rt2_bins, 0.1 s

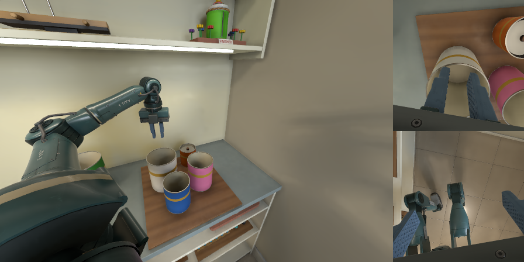R 361 -208 302, 0 0 -100, 0 -100 0, 110. L 374 524 231, 3 4 -100, 73 -68 0, 24. Base. Head 41 27. Camera 98 60 511, 67 58 -45, 66 -76 0

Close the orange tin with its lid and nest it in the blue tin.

0 128 128 128 128 128 128 0 128 128 128 128 128 128 198 128 128 129 128 128
